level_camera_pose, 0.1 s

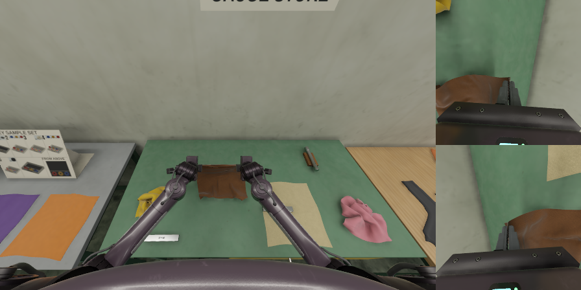R 131 648 423, 0 77 64, -1 64 -77, 2. L -117 648 423, 1 77 64, 2 -64 77, 2. Base. Head 0 49. Camera 1653, 0 75 66, 100 0 0
R533662356500577564499564423002 L471662356501577564502436577002 B500500500 E500500

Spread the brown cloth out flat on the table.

R533668361501578562498562422000 L470668361501578562501438578000 E499499
